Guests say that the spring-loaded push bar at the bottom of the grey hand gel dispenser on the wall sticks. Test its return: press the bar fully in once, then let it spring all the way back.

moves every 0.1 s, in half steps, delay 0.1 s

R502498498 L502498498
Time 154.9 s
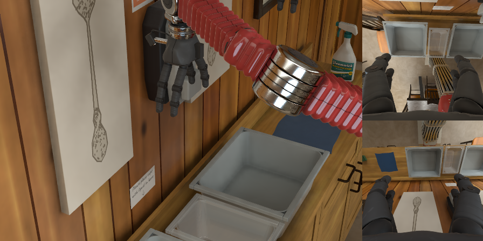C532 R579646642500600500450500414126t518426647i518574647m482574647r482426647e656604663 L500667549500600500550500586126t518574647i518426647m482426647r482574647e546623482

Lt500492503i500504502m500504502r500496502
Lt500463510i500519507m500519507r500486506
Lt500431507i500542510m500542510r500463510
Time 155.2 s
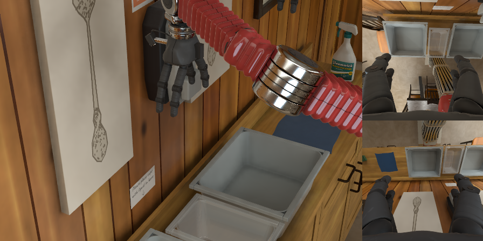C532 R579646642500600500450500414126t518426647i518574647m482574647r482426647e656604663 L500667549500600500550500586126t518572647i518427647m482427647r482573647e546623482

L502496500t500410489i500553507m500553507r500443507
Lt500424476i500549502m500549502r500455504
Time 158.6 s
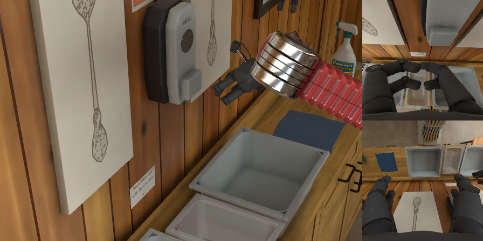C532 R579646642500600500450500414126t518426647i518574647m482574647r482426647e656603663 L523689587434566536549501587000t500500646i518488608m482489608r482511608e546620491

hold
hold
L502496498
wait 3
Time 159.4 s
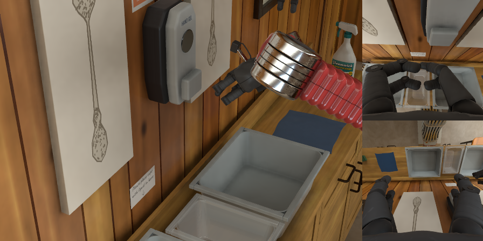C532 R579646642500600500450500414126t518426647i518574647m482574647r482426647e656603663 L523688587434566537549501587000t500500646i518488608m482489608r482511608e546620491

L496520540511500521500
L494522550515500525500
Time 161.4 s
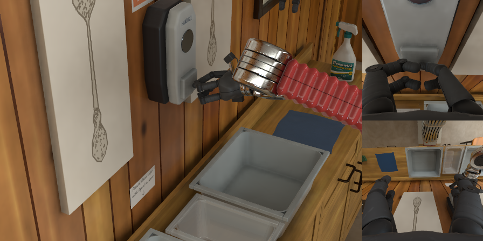C532 R580646641500600500450500414126t518426647i518574647m482574647r482426647e656604663 L510698615417526550551500586000t500497645i518488608m482489608r482511608e539636521

hold
L484496503t501506504
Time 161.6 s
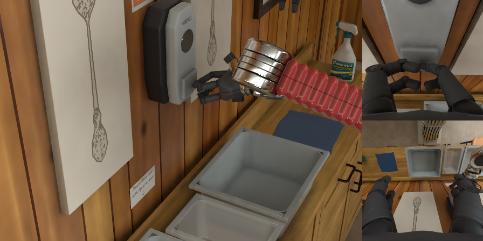C532 R580646641500600500450500414126t518426647i518574647m482574647r482426647e656604663 L510698615417526549551500586000t500497645i518488608m482489608r482511608e539636520

L490496498
L500496494t501507504
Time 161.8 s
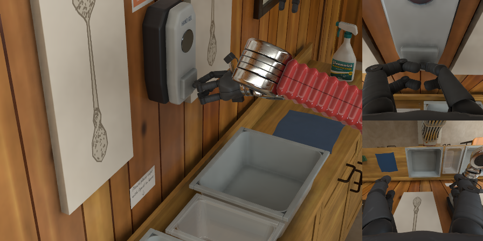C532 R580646641500600500450500414126t518426647i518574647m482574647r482426647e656604663 L510698615417526549551500586000t500498646i518488608m482489608r482511608e539636520

L511498488
L523498485t502506503
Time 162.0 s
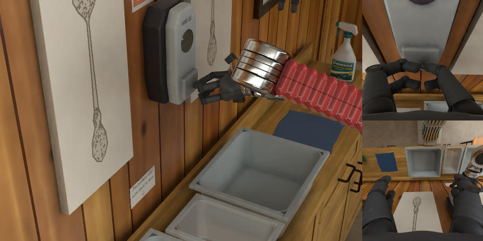C532 R579646641500600500450500414126t518426647i518574647m482574647r482426647e656604663 L511697614417526549551500586000t499499647i518488608m482489608r482511608e539636520

L533498480e504490498
L545496474
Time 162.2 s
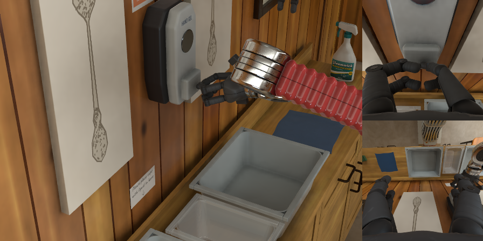C532 R579646641500600500450500414126t518426647i518574647m482574647r482426647e656604663 L513698612417526549551500586000t501502648i518488608m482489608r482511608e539636519

L564496463t500499499
L578496454t499496498
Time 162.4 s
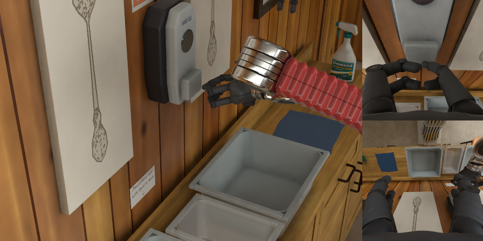C532 R579646642500600500450500414126t518426647i518574647m482574647r482426647e656604663 L518698609417526549551500586000t501505649i518488608m482489608r482511608e540635519

L585496448t499496498e504492506
L582498452e505492516
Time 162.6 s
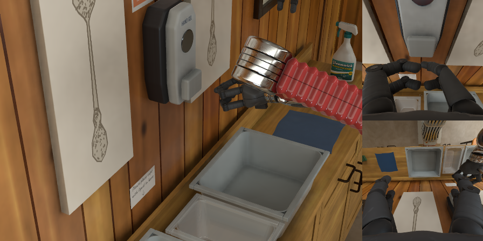C532 R579646642500600500450500414126t518426647i518574647m482574647r482426647e656604663 L527698604417526549551500586000t501502648i518488608m482489608r482511608e540634519

L566498463
L545498474
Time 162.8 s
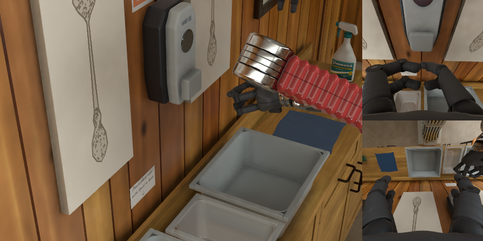C532 R579646641500600500450500414126t518426647i518574647m482574647r482426647e656604663 L535697599417526549551500586000t500501647i518488608m482489608r482511608e540633520

L525498485
hold
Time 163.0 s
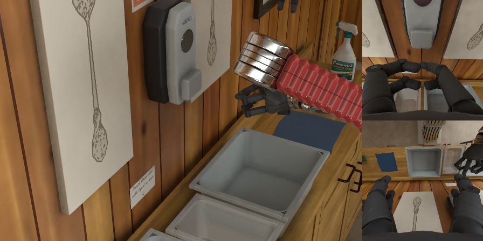C532 R579646642500600500450500414126t518426647i518574647m482574647r482426647e656604663 L539697597417526549551500586000t500501647i518488608m482489608r482511608e540634521

hold
hold
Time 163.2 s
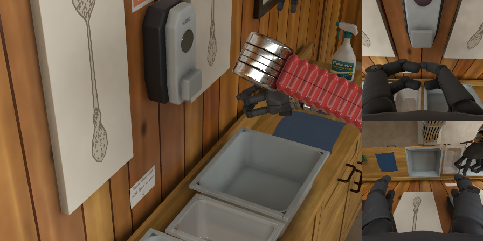C532 R579646641500600500450500414126t518426647i518574647m482574647r482426647e656604663 L539698597417526549551500586000t500501647i518488608m482489608r482511608e540634522

Lt500501500i500500502m500500502r500500502
Lt503514504i500495515m500494515r500505515
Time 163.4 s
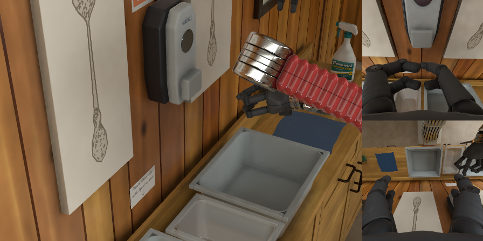C532 R579646642500600500450500414126t518426647i518574647m482574647r482426647e656604663 L539698597417526549551500586000t500501647i518488608m482489608r482511608e541634522

Lt509538507i500475534m500475534r500525534
Lt514558503i500450536m500450536r500550536
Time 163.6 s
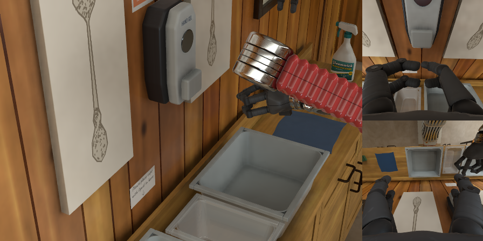C532 R579646642500600500450500414126t518426647i518574647m482574647r482426647e656604663 L539698597417526549551500586007t502509650i518486618m482486618r482514618e541634522

Lt512554496i500448522m500448522r500552522
hold
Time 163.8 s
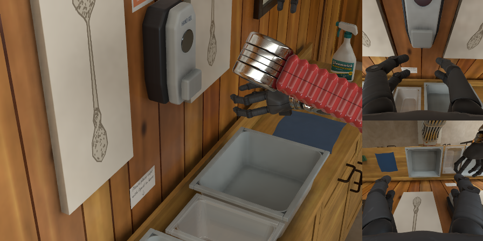C532 R579646642500600500450500414126t518426647i518574647m482574647r482426647e656604663 L539698597417526549551500586079t511548654i518453647m482453647r482547647e541634522

Lt505517494i500483498m500482498r500518498
hold
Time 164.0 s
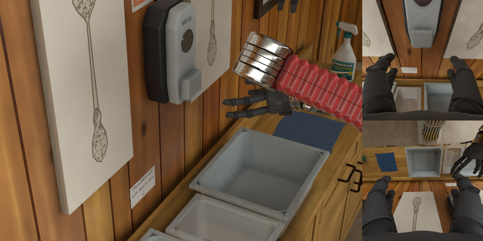C532 R579646642500600500450500414126t518426647i518574647m482574647r482426647e656604663 L539698597417526549551500586121t515569649i518431648m482432648r482569648e541634522

Li500496499r500504499
hold
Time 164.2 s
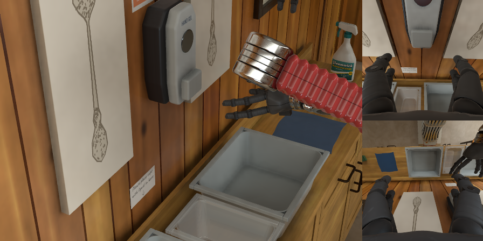C532 R579646642500600500450500414126t518426647i518574647m482574647r482426647e656604663 L539698597417526549551500586126t518573647i518427647m482427647r482573647e541634522

hold
hold
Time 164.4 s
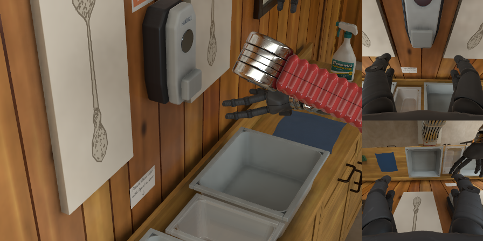C532 R579646642500600500450500414126t518426647i518574647m482574647r482426647e656604663 L539698597417526549551500586126t518574646i518426647m482426647r482574647e541634522

hold
hold
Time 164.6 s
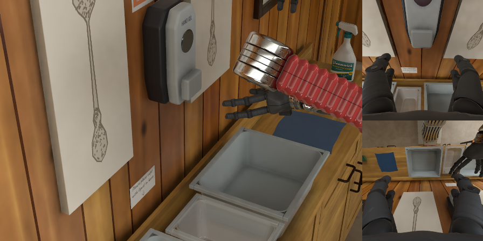C532 R579646642500600500450500414126t518426647i518574647m482574647r482426647e656604663 L539698597417526549551500586126t518574646i518426647m482426647r482574647e541634522

hold
hold
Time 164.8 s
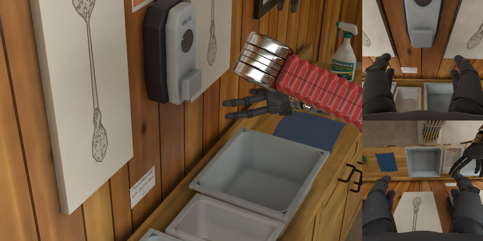C532 R579646642500600500450500414126t518426647i518574647m482574647r482426647e656604663 L539698597417526549551500586126t518574646i518426647m482426647r482574647e541634522

hold
hold
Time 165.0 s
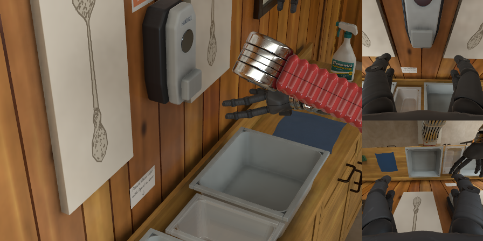C532 R579646642500600500450500414126t518426647i518574647m482574647r482426647e656604663 L539698597417526549551500586126t518574646i518426647m482426647r482574647e541634522

hold
hold
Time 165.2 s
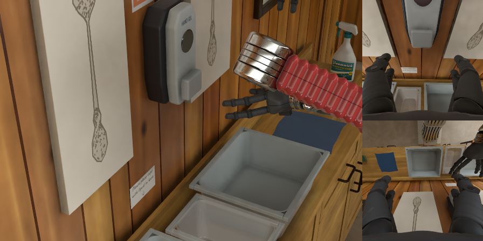C532 R579646642500600500450500414126t518426647i518574647m482574647r482426647e656604663 L539698597417526549551500586126t518574646i518426647m482426647r482574647e541634522

hold
hold
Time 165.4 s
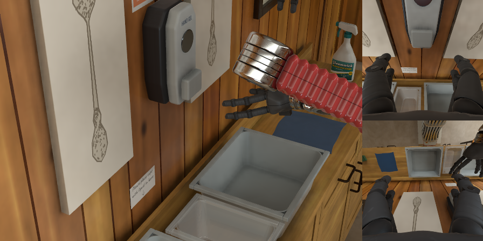C532 R579646642500600500450500414126t518426647i518574647m482574647r482426647e656604663 L539698597417526549551500586126t518574646i518426647m482426647r482574647e541634522

done
